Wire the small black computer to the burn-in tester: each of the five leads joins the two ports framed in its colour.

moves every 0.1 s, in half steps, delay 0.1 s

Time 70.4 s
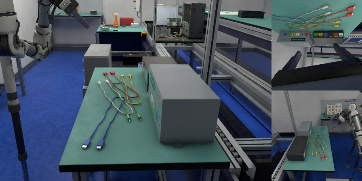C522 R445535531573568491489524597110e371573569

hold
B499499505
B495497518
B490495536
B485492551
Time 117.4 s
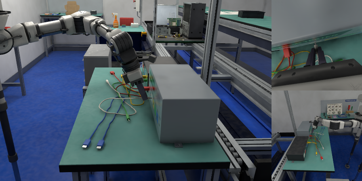C522 R510596469538592502506500400011e437533542

R522500503499500496500
R526500501
R522500503501500496500
hold
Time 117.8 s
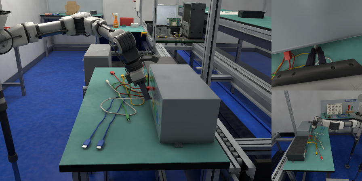C522 R512596469538593502506499400011e438534541

hold
R507500502
R498500501
hold
R498500501
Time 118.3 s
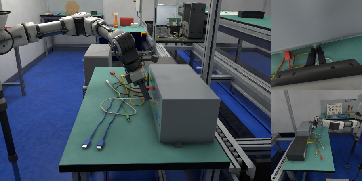C522 R512596469539592502506500400011e438534541

R498500501
hold
R498500501500500500513
hold
hold
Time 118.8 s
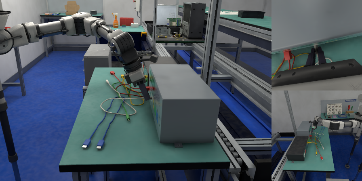C522 R512596469540592502506499400011e438534542

hold
hold
hold
R497496499
R487476498e493478505
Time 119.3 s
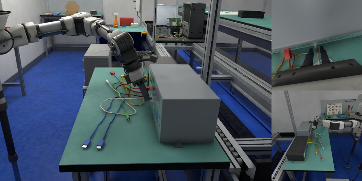C522 R512596469540592502506500400024e438534542

R476458498500502500500
R472458493500514500500
R472474489500526500500
R480492486500534500500
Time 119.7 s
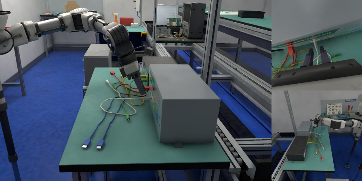C522 R508589468540592500502500400024e436529544

R486504484500538500500
R490508484500538500500e494512513
R490510484500538500500e495510510
R488510485500538500500e495514510
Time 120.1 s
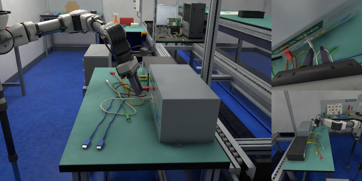C522 R505589465539591489472500404024e434531547

R488510483500538500500e495516510
R488508483500538500500
R488508483500538500500
R488508485500536500500
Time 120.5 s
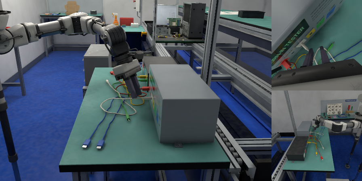C522 R502590462535591479450500413024e433534549

R488508485500536500500
R486508486500538500500
R486510486500538500500e502514499
R486508486500538500500e503512497
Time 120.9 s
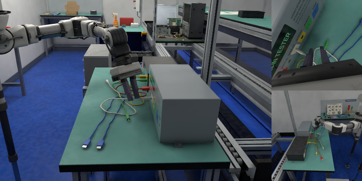C522 R499592458527591470426500433024e433539550

R486510486501538502500e502516499
R486510486501538502500e506520494
R486508486500538500500e503518497
R484508486500536500500e503520497
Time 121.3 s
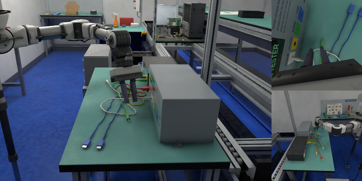C522 R497594456519591464412500453024e433542550

R487508488500534500500e508518493
R490506489500530500500e506510494
R491506493500522500500
R497502497
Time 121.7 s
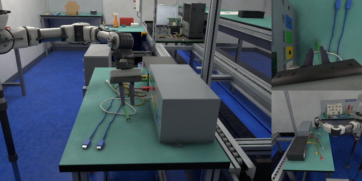C522 R494596453509591460402500478024e434545548

R500500500500504500500
R500500500
hold
R499502498
R501516496500498500500
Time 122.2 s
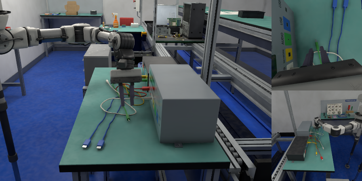C522 R493596452508591460402500481024e435546548

R504530492
R505536490500498500500
R503536490
R501532491
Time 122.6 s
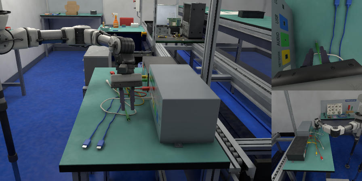C522 R494601451508591460402500480024e435549547

R502524493
R501514496
hold
hold
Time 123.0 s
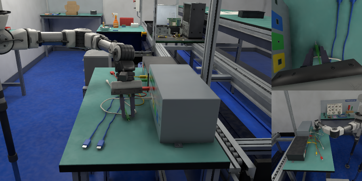C522 R494606449508591460402500480024e436552545

R500500500500500500477
hold
hold
hold
hold
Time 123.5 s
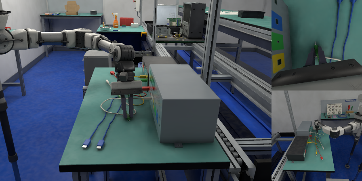C522 R494606449508591460402500480011e436552545

hold
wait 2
R498474507e496480508
R498446513500498500500e495466510
R497426516500488500500
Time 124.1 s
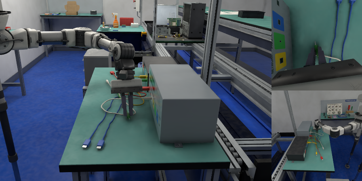C522 R494603450508591460402500480011e436550546

R497426510500480500500
R498450501500470500500e497460503
R502478493500464500500e498466501
R502496489500462500500e504474492
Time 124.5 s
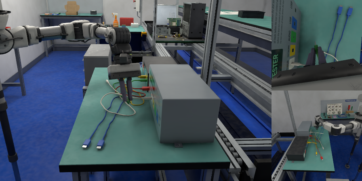C522 R494591452514591462406500467011e434542548

R502500487500462500500e504480492
R504498488500462500500e505478490
R504498488500462500500e506476487
R502498489500462500500
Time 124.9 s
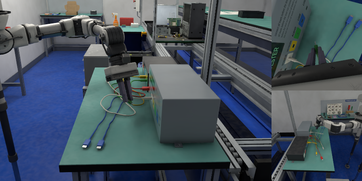C522 R495590449525591468421500439011e435537547

R500500489500462500500
R500500489500460500500
R502498487500460500500
R502498489500462500500e512482474
